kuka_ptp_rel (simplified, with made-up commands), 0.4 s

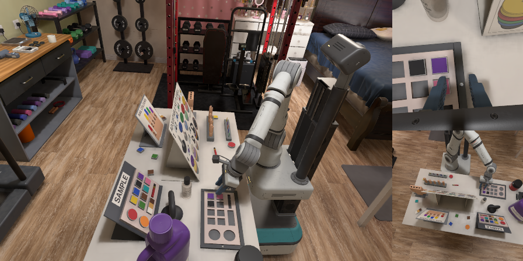R joints -55 11 116 -27 50 77, 385 330 837, 34 -12 -93, -10 -99 9, 34. Torso joints 284. Camera 554 981 1607, -7 -80 -59, -100 5 5

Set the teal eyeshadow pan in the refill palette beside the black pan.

PTP_REL {A1 5.08, A2 -7.37, A3 -0.89, A4 3.35, A5 11.13, A6 5.71}
GRIP(41.7)
